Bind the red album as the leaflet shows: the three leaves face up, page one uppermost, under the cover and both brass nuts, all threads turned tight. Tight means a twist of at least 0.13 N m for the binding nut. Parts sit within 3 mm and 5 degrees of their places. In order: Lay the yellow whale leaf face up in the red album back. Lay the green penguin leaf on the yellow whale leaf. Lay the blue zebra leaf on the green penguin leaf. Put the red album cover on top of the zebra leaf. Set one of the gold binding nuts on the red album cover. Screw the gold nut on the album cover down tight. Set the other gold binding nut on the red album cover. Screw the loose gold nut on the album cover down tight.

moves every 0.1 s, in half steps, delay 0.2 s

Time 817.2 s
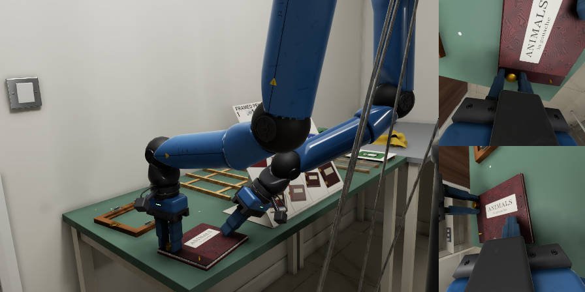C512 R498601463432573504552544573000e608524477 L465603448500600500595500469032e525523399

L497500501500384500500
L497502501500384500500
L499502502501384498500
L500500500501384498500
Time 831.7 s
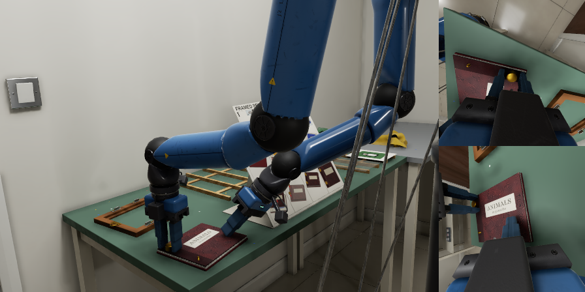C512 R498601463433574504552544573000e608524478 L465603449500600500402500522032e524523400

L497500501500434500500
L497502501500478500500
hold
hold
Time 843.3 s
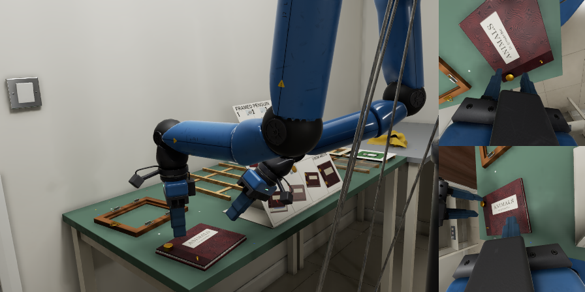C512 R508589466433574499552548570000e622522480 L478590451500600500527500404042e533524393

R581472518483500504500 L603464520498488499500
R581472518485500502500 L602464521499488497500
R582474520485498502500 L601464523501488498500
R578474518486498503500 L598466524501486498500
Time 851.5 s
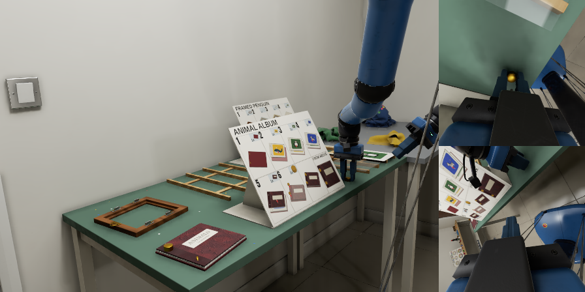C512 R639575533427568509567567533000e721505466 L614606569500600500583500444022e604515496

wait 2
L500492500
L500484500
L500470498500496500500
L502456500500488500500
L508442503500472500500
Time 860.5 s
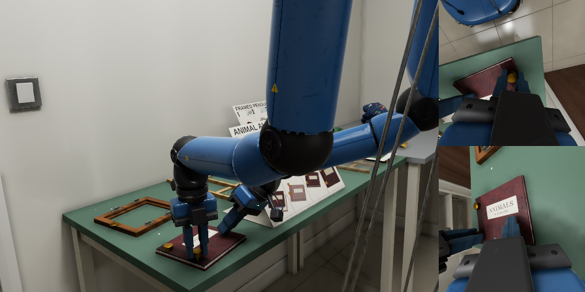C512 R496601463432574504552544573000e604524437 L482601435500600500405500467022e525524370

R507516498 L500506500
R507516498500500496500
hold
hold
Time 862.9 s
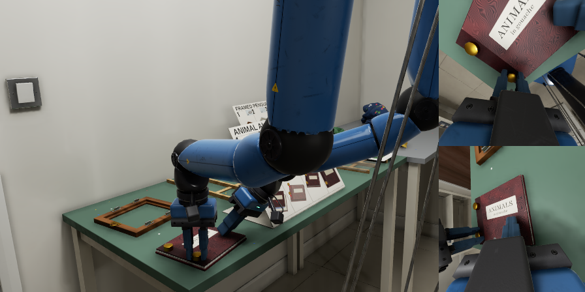C512 R496601463432573504552544573000e604524437 L482602435500600500590500456022e525523371

L500504500500618500500
L500504500500616500500
L500504500500616500500
L500504500500618500500
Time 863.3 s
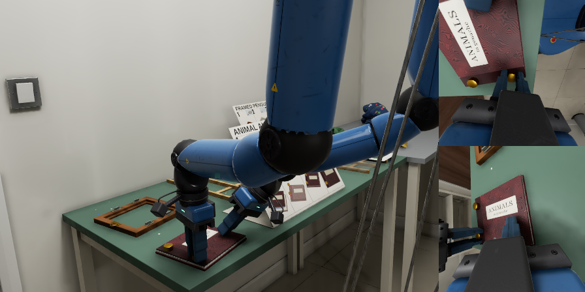C512 R496601463432573504552544573000e604524437 L482602435500600500523500403022e525523371

L500504500500618500500
L500504500500610500510
L500504500500568500500
L500504500500524500500
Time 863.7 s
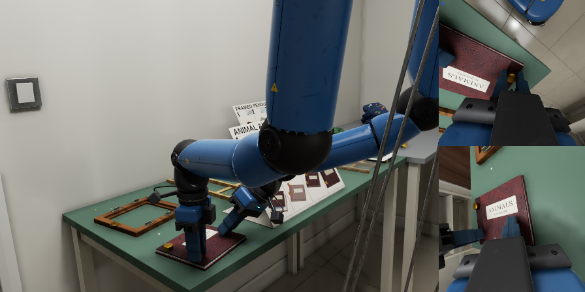C512 R496601463432573504552544573000e604524437 L482602435500600500448500414022e525523371

hold
hold
hold
hold
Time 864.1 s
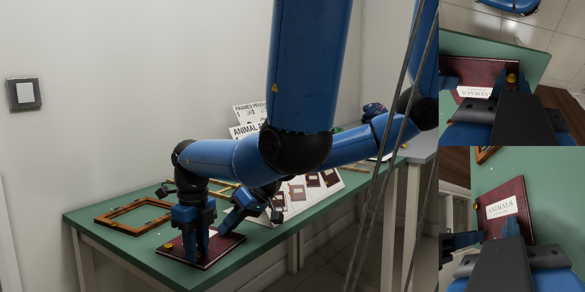C512 R496601463432573504552544573000e604524437 L482603435500600500432500427032e525524371

hold
L499500502500450500500
L499500502500400500500
L499500502500386500500
L498500499500386500500
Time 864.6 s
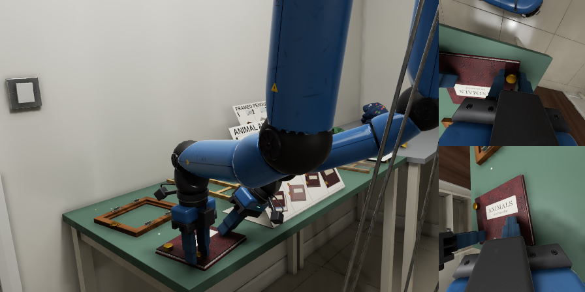C512 R496601463432573504552544573000e604524437 L483603435500600500454500411032e525524371

L498500499500384500500
L499502502500384500500
L499502502500384500500
L499500502500384500500
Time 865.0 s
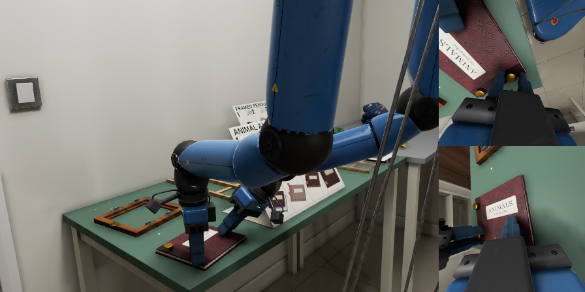C512 R496601463432573504552544573000e604524437 L482603435500600500540500408032e525524371

L499500502500384500500
L500500500500384500500
L500500500501384498500
L499500502501384498500
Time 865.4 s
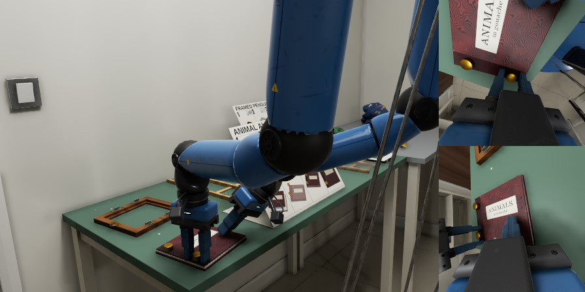C512 R496601463432573504552544573000e604524437 L482603435499600500596501473032e525524370

L499500502500384500500
L499500502498384499500
L500502500500384500500
L497502501500384500500
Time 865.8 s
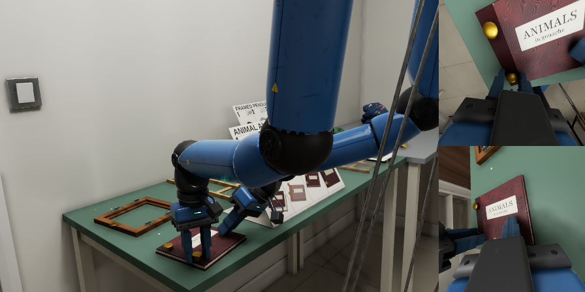C512 R496601463432573504552544573000e604524437 L483603435500600500581500558032e525524371

L500500500501384498500
L499500502500384500500
L500500500500384500500
L499500502500384500500
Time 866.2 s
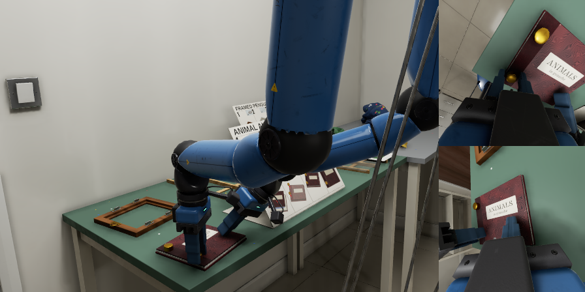C512 R496601463432573504552544573000e604524437 L483603435500600500494500600032e525524371

L499502502500384500500
L499500502500384500500
L500500500500384500500
L498500499500392500468
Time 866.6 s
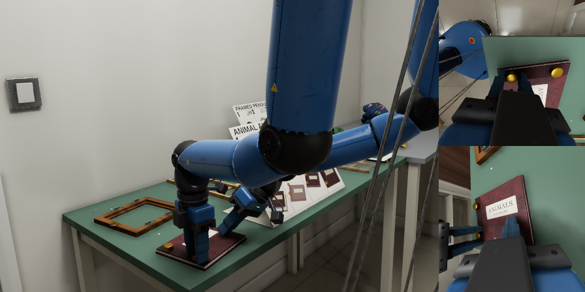C512 R496601463432573504552544573000e604524437 L483603435500600500419500558032e525523371

L497500501500432500500
L499500502
hold
hold
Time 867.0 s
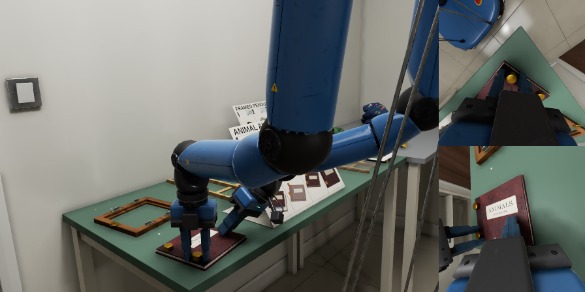C512 R496601463432573504552544573000e604524437 L482603435500600500400500510030e525523371

L500502500500500500500
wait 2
L500502500500550500500
L500502500500600500500
L500502500500614500500
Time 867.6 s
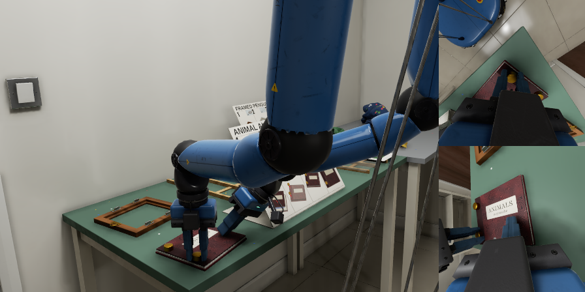C512 R496601463432573504552544573000e604524437 L482603435500600500401500515022e525524371

L500502500500616500500
L500502500500616500500
L500502500500616500500
L500502500500616500500
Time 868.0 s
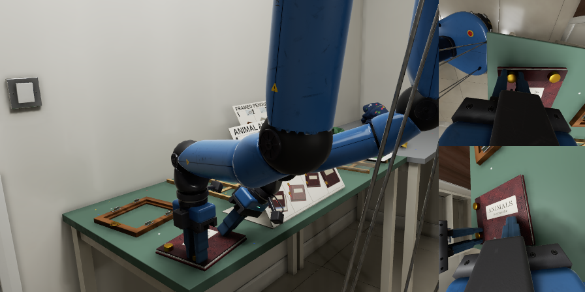C512 R496601463432573504552544573000e604524437 L482603435500600500449500586022e525524371

L500502500500616500500
L500502500498616499500
L500502500498616499500
L500500500500616500500
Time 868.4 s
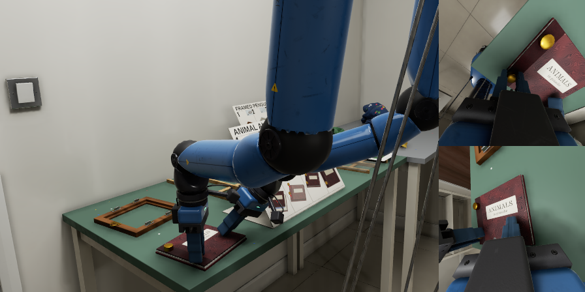C512 R496601463432573504552544573000e604524437 L482603435500600500544500590022e525523371

L500500500500618500500
L501500498500618500500
L501500498499616502500
L501500498499616502500
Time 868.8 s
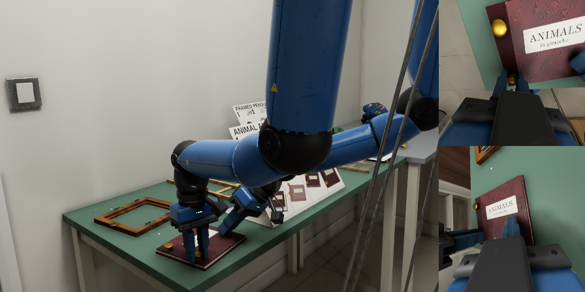C512 R496601463432573504552544573000e604524437 L482603435500600500595500532022e525524371

L498500499498616499500
L498500499498616499500
L498500499499616502500
L498500499499616502500
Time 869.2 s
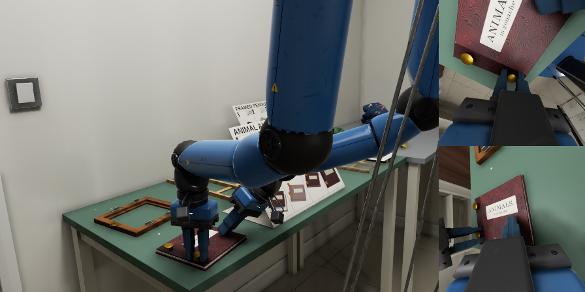C512 R496601463432573504552544573000e604524437 L483603435500600500584500446022e525523371

L498500499500616500500
L498500499500616500500
L498500499500616500500
L498500499500616500500
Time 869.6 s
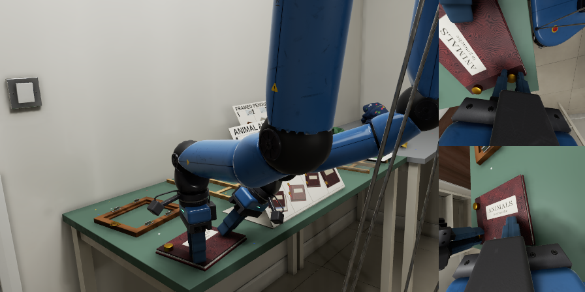C512 R496601463432573504552544573000e604524437 L483603435500600500500500400022e525524371

L497500501500608500510
L497500501500566500500
L497500501500524500500
hold
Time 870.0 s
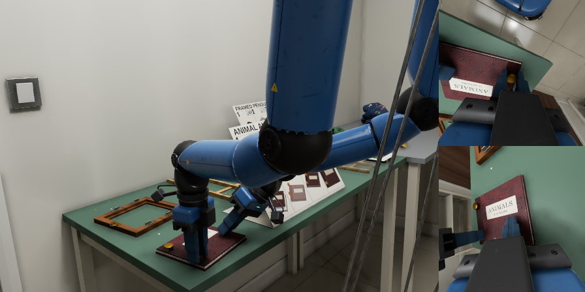C512 R496601463432573504552544573000e604524437 L483603435500600500435500424022e525523371

hold
hold
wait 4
L499502502
hold
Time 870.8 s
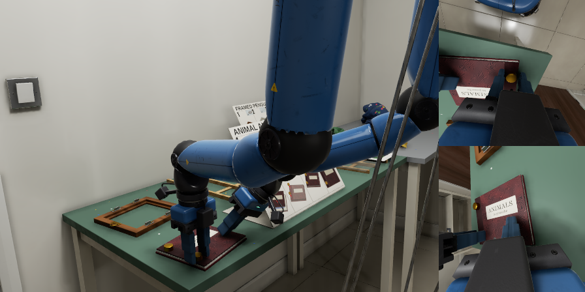C512 R496601463432573504552544573000e604524437 L482603435500600500432500427032e525523371

hold
L499500502
hold
L499500502500492500500
L499500502500450500500
L500500500500406500500
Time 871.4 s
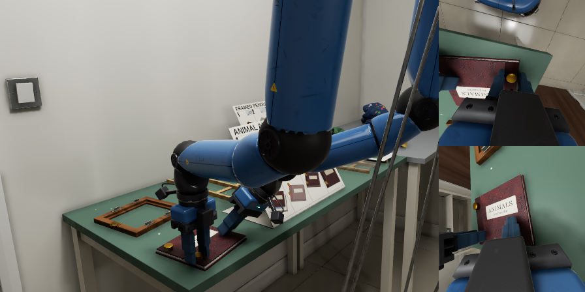C512 R496601463432573504552544573000e604524437 L482603435500600500433500426032e525523371

L500500500500388500500
L497502501500384500500
L497502501500384500500
L499500502500384500500
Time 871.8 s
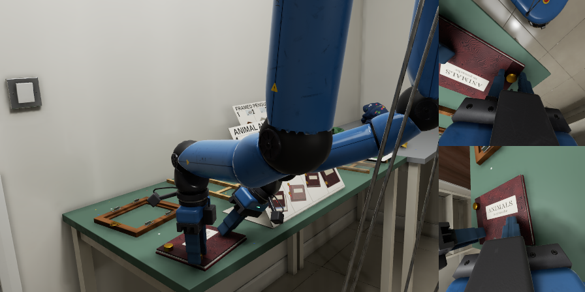C512 R496601463432573504552544573000e604524437 L482603435500600500507500400032e525523371

L499500502500384500500
L499500502500384500500
L500500500500384500500
L500500500500384500500
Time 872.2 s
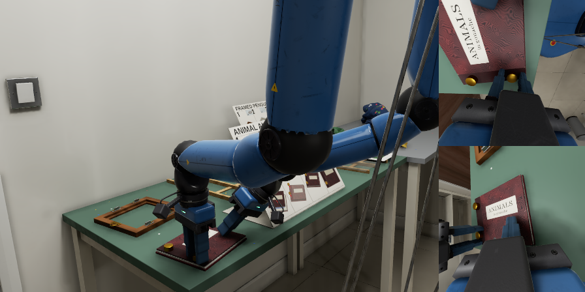C512 R496601463432573504552544573000e604524437 L482603435500600500575501434032e525524371

L499502502501384498500
L499502502501384498500
L497500501498384499500
L497500501498384499500
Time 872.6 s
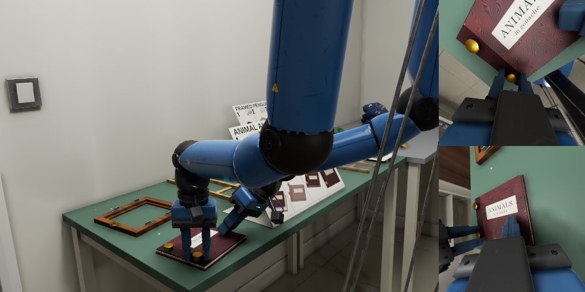C512 R496601463432573504552544573000e604524437 L482603435500600501598500517032e525524371

L499500502500384500500
L500500500500384500500
L500500500500384500500
L500502500500382500500
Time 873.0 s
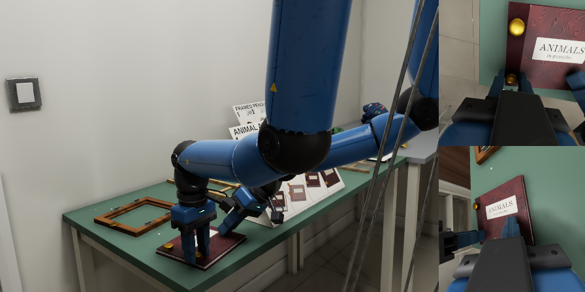C512 R496601463432573504552544573000e604524437 L482603435500600500548500588032e525523371

L499502502500384500500
L499500502500384500500
L499500502500384500500
L500500500500384500500
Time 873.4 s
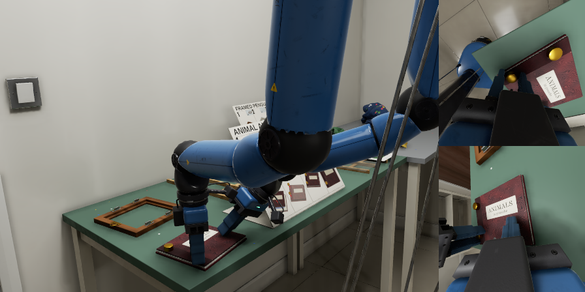C512 R496601463432573504552544573000e604524437 L482603435500600500452500588032e525523371

L497500501500384500500
L497500501500392500468
L499500502500434500500
L500502500500478500500
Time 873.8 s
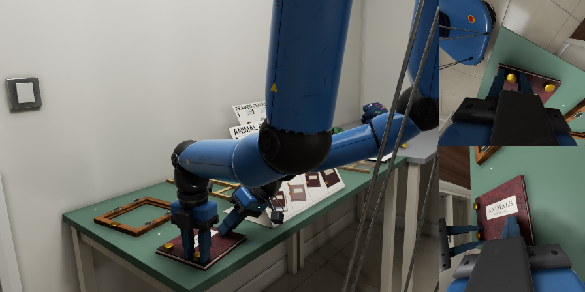C512 R496601463432573504552544573000e604524437 L482603435500600500404500529032e525523371

hold
hold
hold
hold
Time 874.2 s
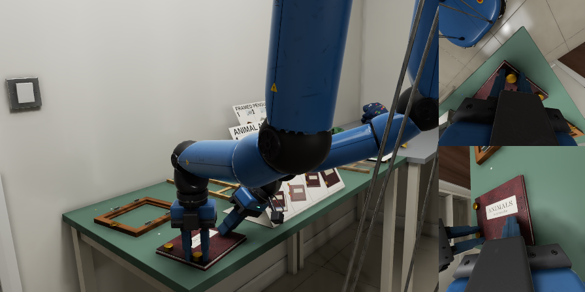C512 R496601463432573504552544573000e604524437 L482603435500600500400500510022e525523371

hold
L499500502500550500500
L499500502500600500500
L499500502500614500500
L499500502500614500500
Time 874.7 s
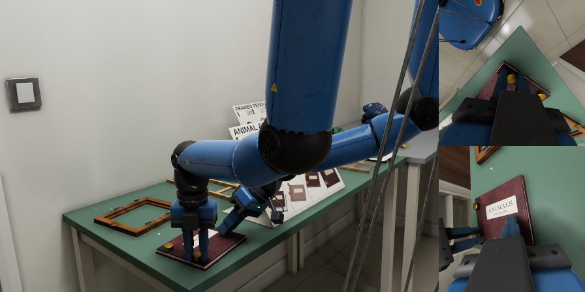C512 R496601463432573504552544573000e604524437 L482603435500600500411500546022e525523371

L499500502500616500500
L499500502500618500500
L499500502500616500500
L499500502500616500500
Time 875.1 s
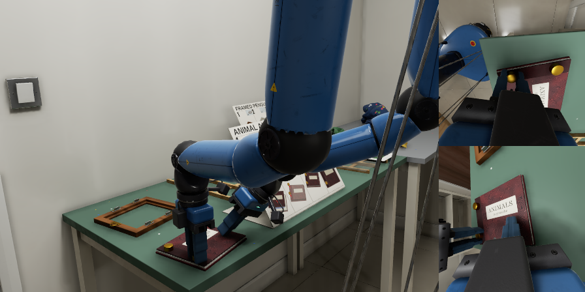C512 R496601463432573504552544573000e604524437 L482603435500600500480500598022e525523371

L499500502500616500500
L499500502500616500500
L499500502500616500500
L499500502500616500500
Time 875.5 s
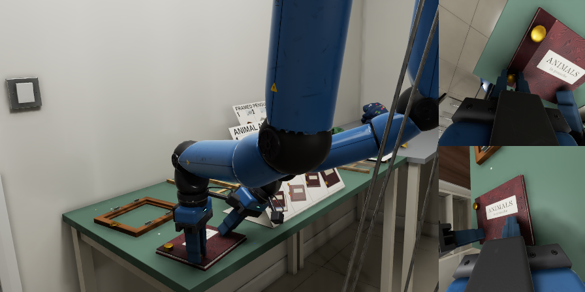C512 R496601463432573504552544573000e604524437 L482603435500600500554500584022e525523371

L499500502500618500500
L497500501500618500500
L497500501500616500500
L497500501500614500500
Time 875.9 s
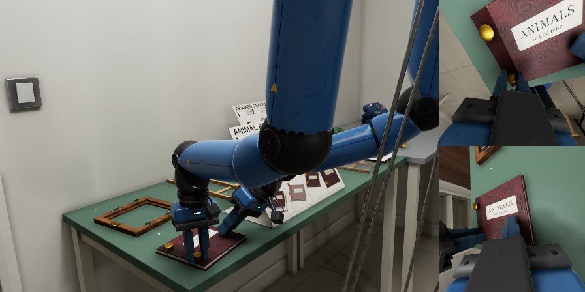C512 R496601463432573504552544573000e604524437 L483603435500600500600500499022e525523371

L497500501500616500500
L497500501500616500500
L497500501500616500500
L497500501500616500500
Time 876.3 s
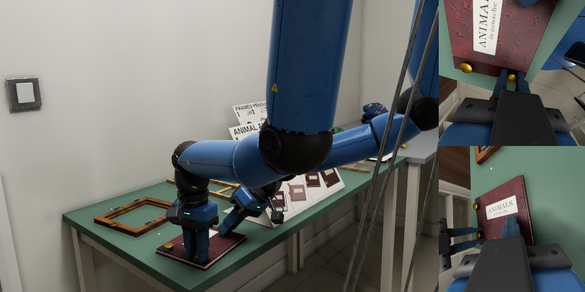C512 R496601463432573504552544573000e604524437 L483603435500600500562500422022e525523371

L497498501500616500500
L497498501500616500500
L497498501500618500500
L497498501499608502510
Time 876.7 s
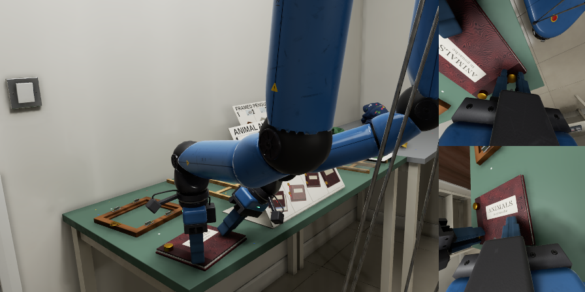C512 R496601463432573504552544573000e604524437 L483603435500600500489500401022e525523371

L497498501499566502500
L497498501500524500500
hold
hold
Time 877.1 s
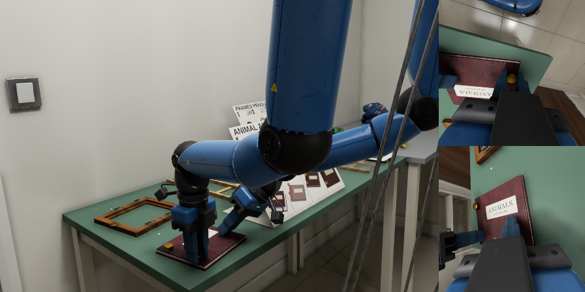C512 R496601463432573504552544573000e604524437 L482603435500600500432500427032e525523371

hold
hold
L500502500500450500500
L499502502500400500500
L499500502500386500500
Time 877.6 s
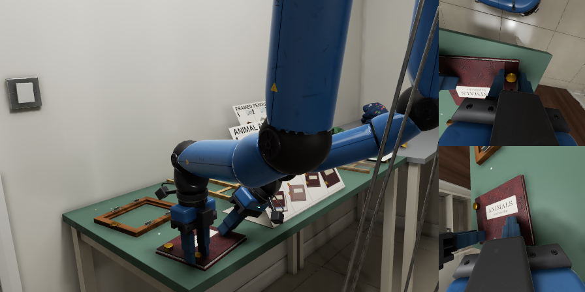C512 R496601463432573504552544573000e604524437 L482603435500600500444500417032e525523371

L499500502500384500500
L500502500500384500500
L500502500500384500500
L499500502500384500500
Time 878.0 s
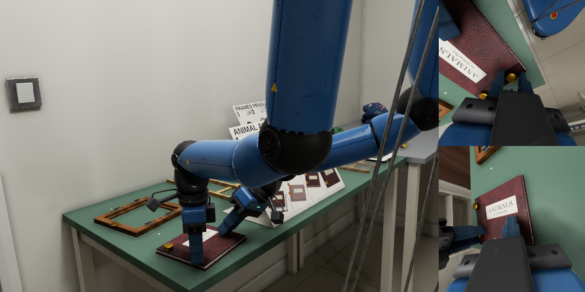C512 R496601463432573504552544573000e604524437 L482603435500600500539500408032e525523371

L499500502500384500500
L499500502501384498500
L499500502501384498500
L497500501500384500500
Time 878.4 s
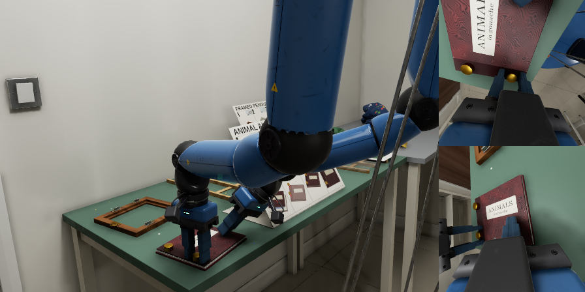C512 R496601463432573504552544573000e604524437 L482603435500600500593500462032e525524371

L499500502500384500500
L500500500500384500500
L500502500500384500500
L499502502501382498500
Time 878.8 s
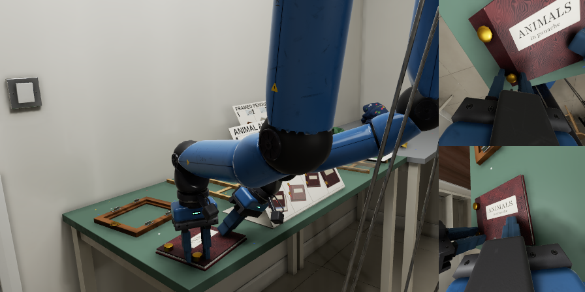C512 R496601463432573504552544573000e604524437 L482603435499600500581500558032e525524371

L499500502501384498500
L497500501500384500500
L497500501500384500500
L499500502500384500500
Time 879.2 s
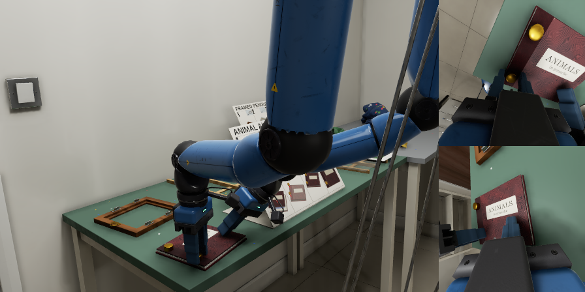C512 R496601463432573504552544573000e604524437 L482603435500600500517500599032e525523371

L500500500500384500500
L500500500501384498500
L499502502501384498500
L499502502500384500500
